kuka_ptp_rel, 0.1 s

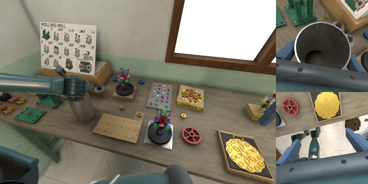R joints -27 123 34 117 -63 80 -138, 377 -299 286, 0 0 -100, 0 -100 0, 110. L joints 107 71 -127 126 -146 89 -64, 444 421 168, 49 59 -64, 78 -63 0, 100. Torso joints 460. Base. Head 16 41. Camera 110 23 546, 72 20 -66, 27 -96 0

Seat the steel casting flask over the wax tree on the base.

L: PTP_REL {A1 -0.05, A2 -0.14, A3 0.02, A4 -0.07, A5 0.07, A6 0.06, A7 0.07}
L: GRIP(89.8)
